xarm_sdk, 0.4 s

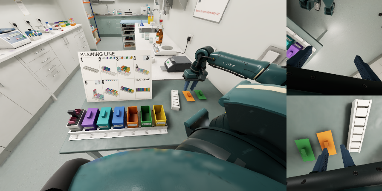R 310 -533 85, 1 1 -100, 50 87 1, 32. L 299 249 277, 0 0 -100, 0 100 0, 110. Base. Head -34 45. Camera 97 -46 467, 59 -40 -70, -57 -82 0
right.set_servo_cartesian([309.7, -532.7, 84.5, 179.5, 0.2, 150.1])
right.set_gripper_position(248)
left.set_servo_cartesian([299.4, 249.3, 277.2, -180.0, 0.1, -179.9])
left.set_gripper_position(850)
base.move(0.0, 0.0, 0.0)
head.move(-34.4, 44.6)

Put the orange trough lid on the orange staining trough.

right.set_servo_cartesian([304.8, -559.4, 66.3, 179.9, 0.3, 150.1])
left.set_servo_cartesian([299.5, 249.5, 276.9, -180.0, 0.0, -179.9])
